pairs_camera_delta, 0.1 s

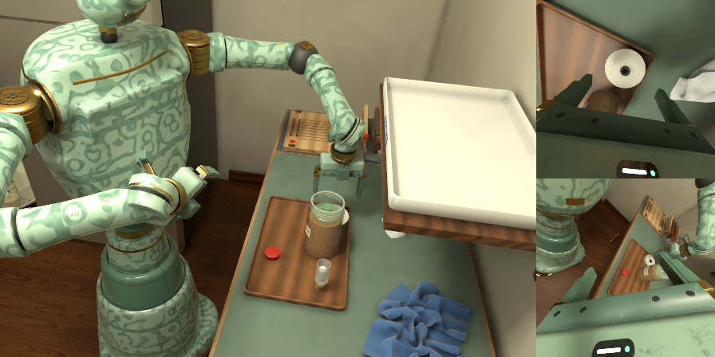R -153 33 948, 20 -1 98, 67 -73 -14, 110. L 192 41 1273, -4 80 60, 100 3 2, 110. Base. Camera 1761, 4 -80 -60

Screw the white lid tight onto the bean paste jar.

R: position x=+23 y=+12 z=+24 rotation rx=+9.5 ry=+4.9 rz=+5.4 | L: position x=+0 y=+25 z=+22 rotation rx=-0.4 ry=+5.8 rz=+3.9 grip=+1 | base forward=+0 left=+0 turn_left=+0.0
